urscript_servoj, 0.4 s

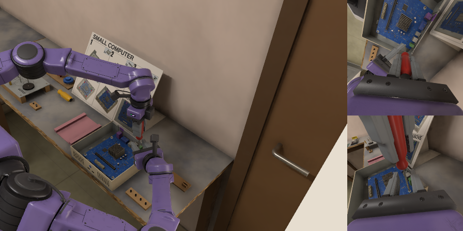R joints 55 60 97 100 151 25 -103, 543 -111 89, 40 86 -31, 91 -42 0, 32. L joints 100 -13 71 47 81 98 134, 545 -111 163, 0 1 -100, 96 29 0, 24. Torso joints 755. Base. Camera -56 -701 974, 60 45 -66, 65 -75 8
servoj([0.9631, 1.0436, 1.6974, 1.7416, 2.6367, 0.4348, -1.7903]) # right
rq_move(169) # right
servoj([1.7460, -0.2299, 1.2441, 0.8266, 1.4214, 1.7190, 2.3375]) # left
rq_move(191) # left
set_torso([0.755])
set_base([0.000, 0.000, 0.0000])

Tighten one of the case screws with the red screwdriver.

servoj([1.7470, -0.2235, 1.2490, 0.8322, 1.4248, 1.7167, 2.3370]) # left
rq_move(221) # left
set_base([0.000, 0.000, -0.0001])
